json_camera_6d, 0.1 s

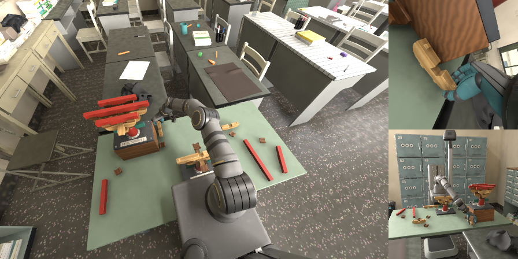R -236 -42 932, -8 35 93, -96 23 -16, 27, tips 12 20 104, 18 59 105, 4 59 105. Base. Head -17 55. Camera 766, 0 -58 -82
{"arm": {"position": [-0.236, -0.042, 0.932], "rotation": [0.271, 0.908, -0.320, -0.960, 0.228, -0.164], "gripper": 0.027, "thumb": [0.012, 0.020, 0.104], "index": [0.018, 0.059, 0.105], "middle": [0.004, 0.059, 0.105]}, "base": [0.000, 0.000, 0.000], "head": [-0.300, 0.958]}

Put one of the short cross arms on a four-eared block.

{"arm": {"position": [-0.236, -0.042, 0.933], "rotation": [0.271, 0.908, -0.319, -0.960, 0.229, -0.164], "gripper": 0.024, "thumb": [0.013, 0.024, 0.105], "index": [0.018, 0.056, 0.105], "middle": [0.004, 0.056, 0.105]}, "base": [0.000, 0.000, 0.000], "head": [-0.300, 0.958]}
